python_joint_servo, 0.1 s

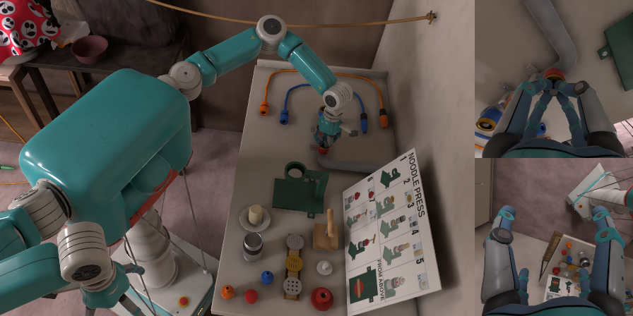R joints 127 92 -90 117 -53 102 142, 327 -329 376, 0 0 -100, 0 100 0, 126, tips 0 -73 123, 72 0 123, 0 72 123, -72 0 123. L joints 74 88 -88 90 -79 70 -41, 449 514 90, 1 0 -100, 55 -83 1, 10, tips 0 11 123, 12 0 124, 0 -13 123, -15 0 123. Torso joints 402. Base. Camera 659 -439 1147, -32 54 -78, 85 52 1
right.servo_j([2.212, 1.612, -1.568, 2.050, -0.933, 1.776, 2.484])
right.gripper.move(0.126)
right.move_thumb(0.000, -0.073, 0.123)
right.move_index(0.072, 0.000, 0.123)
right.move_middle(0.000, 0.072, 0.123)
right.move_ring(-0.072, 0.000, 0.123)
left.servo_j([1.294, 1.529, -1.530, 1.568, -1.377, 1.214, -0.714])
left.gripper.move(0.010)
left.move_thumb(0.000, 0.011, 0.123)
left.move_index(0.012, 0.000, 0.124)
left.move_middle(0.000, -0.013, 0.123)
left.move_ring(-0.015, 0.000, 0.123)
torso.move(0.402)
base.move(0.000, 0.000, 0.000)

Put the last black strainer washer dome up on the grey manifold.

left.servo_j([1.287, 1.526, -1.532, 1.568, -1.381, 1.205, -0.711])
left.gripper.move(0.000)
left.move_thumb(0.000, 0.009, 0.122)
left.move_index(0.007, 0.000, 0.121)
left.move_middle(0.000, -0.010, 0.122)
left.move_ring(-0.011, 0.000, 0.122)
